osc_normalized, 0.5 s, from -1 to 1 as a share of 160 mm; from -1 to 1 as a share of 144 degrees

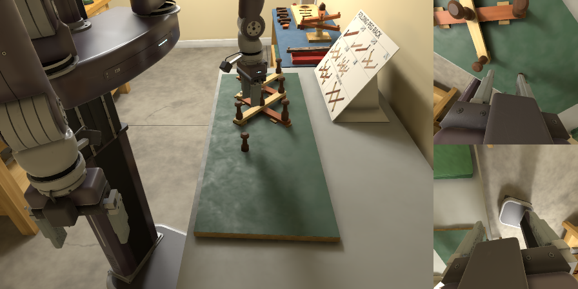R 270 -364 227, 0 0 -100, -88 -47 0, 94. L 314 249 156, 0 2 -100, 75 -66 -1, 46. Base. Camera 608 -536 633, -38 69 -61, 90 43 -7

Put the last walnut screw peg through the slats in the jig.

[0.002, -0.005, -0.002, 0.000, 0.000, 0.000, -1.00, 0.069, -0.499, -0.266, -0.001, -0.002, 0.161, 0.02, 0.000, 0.000, 0.000]
